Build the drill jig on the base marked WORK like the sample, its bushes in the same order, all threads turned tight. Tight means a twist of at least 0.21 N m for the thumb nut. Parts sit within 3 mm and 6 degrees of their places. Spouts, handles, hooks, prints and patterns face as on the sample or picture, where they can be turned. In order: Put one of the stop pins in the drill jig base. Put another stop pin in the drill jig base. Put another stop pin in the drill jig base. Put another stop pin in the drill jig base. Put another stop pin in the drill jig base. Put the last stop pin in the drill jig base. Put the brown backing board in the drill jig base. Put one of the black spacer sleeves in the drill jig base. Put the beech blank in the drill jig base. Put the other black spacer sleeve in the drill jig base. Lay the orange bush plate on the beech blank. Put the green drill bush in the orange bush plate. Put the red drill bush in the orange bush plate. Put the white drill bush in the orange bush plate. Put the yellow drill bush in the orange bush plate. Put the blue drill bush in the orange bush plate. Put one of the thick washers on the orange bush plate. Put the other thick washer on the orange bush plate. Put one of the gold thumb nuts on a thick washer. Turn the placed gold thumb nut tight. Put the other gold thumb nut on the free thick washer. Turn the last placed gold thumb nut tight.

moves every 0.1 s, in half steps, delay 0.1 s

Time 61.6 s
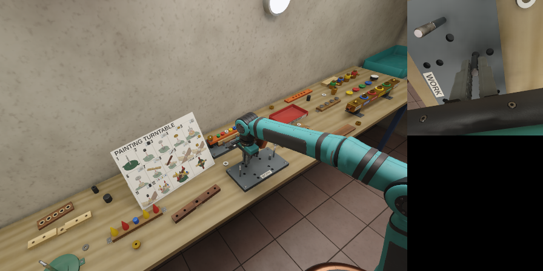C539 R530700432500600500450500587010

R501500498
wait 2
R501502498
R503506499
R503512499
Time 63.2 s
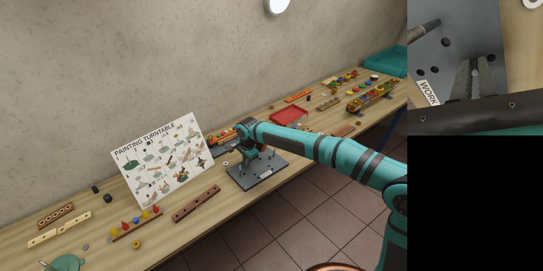C539 R530705433500600500450500587010

hold
R502496497500500500515
hold
hold
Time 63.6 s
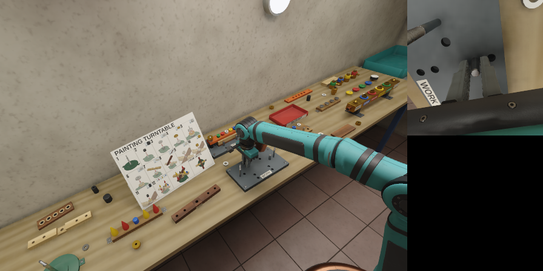C539 R530705433500600500450500587025

R501496498
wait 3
R501486498
R501474498
R504450500
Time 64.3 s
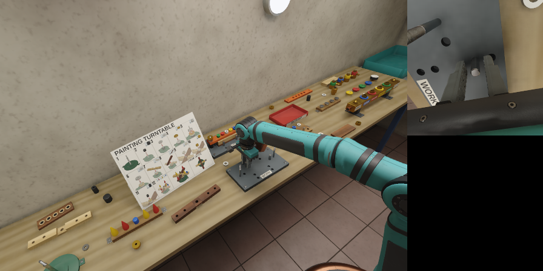C539 R530704433500600500450500587025

R515432506
R542424524
R570432543
R593450559
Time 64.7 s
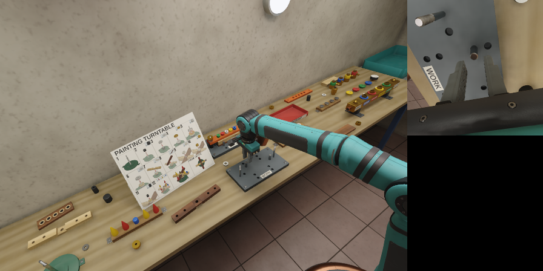C539 R534693435500600500450500587025

R604464565
R607474567
R609478568
R609482568
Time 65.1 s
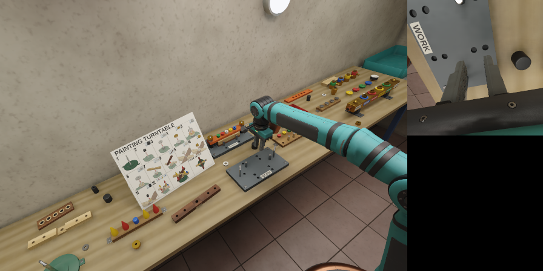C539 R554686448499600499450500587025

R609484568
R609484568
R609486568
R609488568
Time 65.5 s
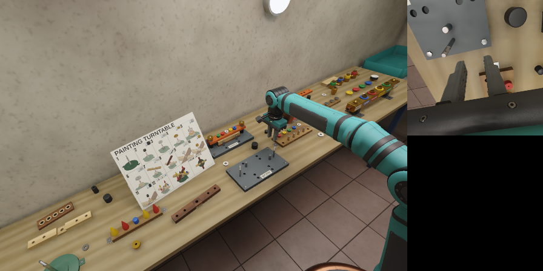C539 R571684459499600499450500587025

R607498567
R600512563
R590528557
R563546539
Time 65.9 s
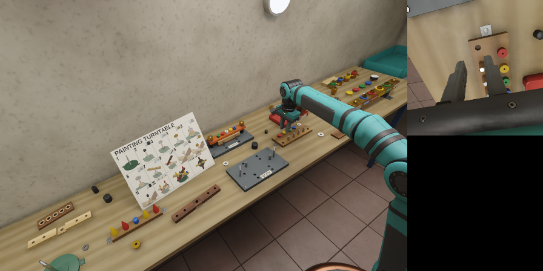C539 R589685471499600499450500587025

R538554522
R515546506
R507532500
hold
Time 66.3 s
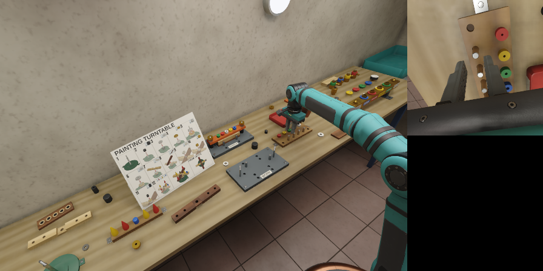C539 R596694476500600500450500586025

hold
R499498497
hold
hold
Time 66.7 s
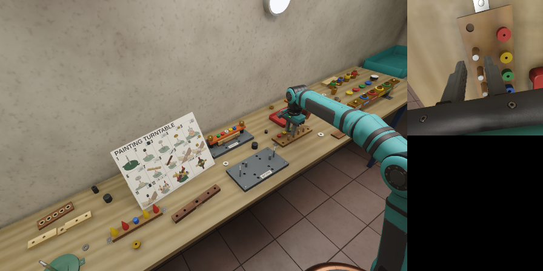C539 R596695476500600500450500587025

hold
R501508498
R501520498
R501538498
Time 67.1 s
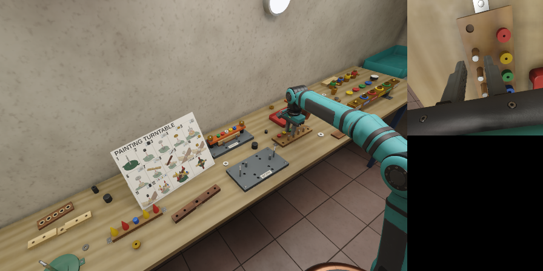C539 R596697476500600500450500587025

R501548498
R501544498
R501532498
R501514498
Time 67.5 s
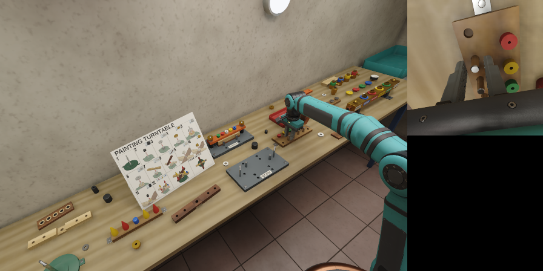C539 R596705476500600500450500587025

hold
hold
hold
R502498497500500500474
hold
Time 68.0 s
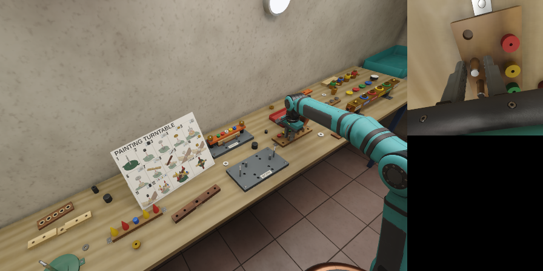C539 R596706476500600500450500587025

hold
R499496497
hold
hold
R501492498
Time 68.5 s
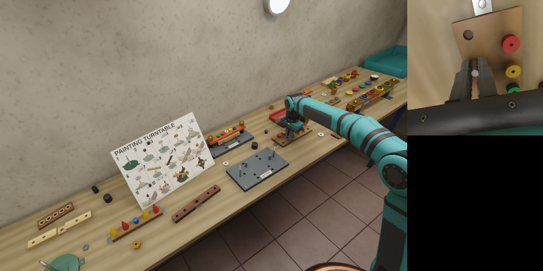C539 R596706476500600500450500587010

R501482498
R501460498
R502434497
R496410491
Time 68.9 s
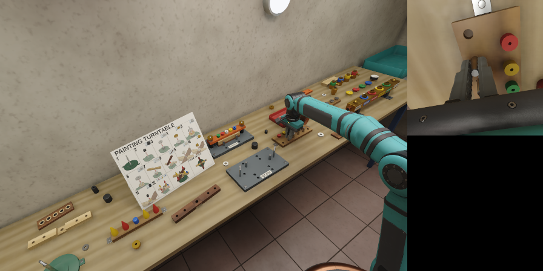C539 R596702476500600500450500587010

R483392478
R461396459
R439416434
R419446416
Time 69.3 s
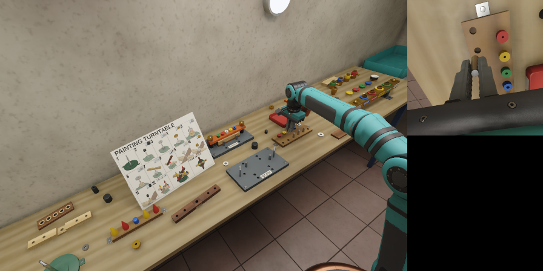C539 R592685472500600500450500587010

R409470406
R405484404
R405492404
R406496404
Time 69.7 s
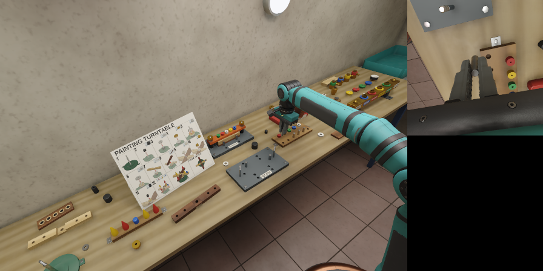C539 R576680456500600500450500587010

R405498404
R405498404
R405500404
R407506405
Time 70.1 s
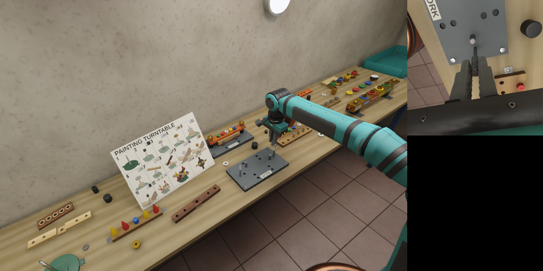C539 R559680439500600500450500587010

R409518406
R417536413
R429562427
R449576448
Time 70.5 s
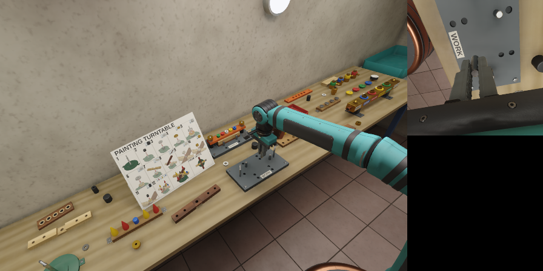C539 R543684423500600500450500587010

R472580472
R491566488
R499548497
R501526498
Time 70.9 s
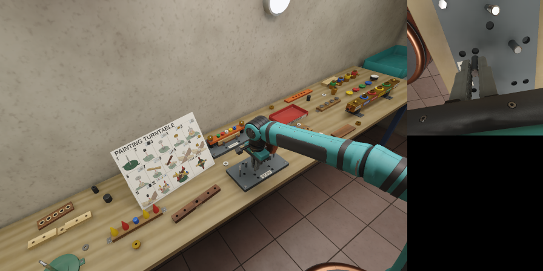C539 R538698419500600499450500587010

R501510498
hold
hold
hold
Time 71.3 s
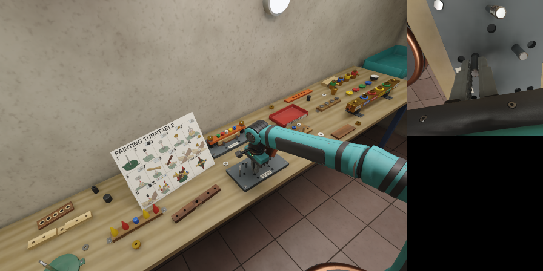C539 R538700419500600500450500587010

R501502498
R501508498
R501512498
R501514498
R499516497
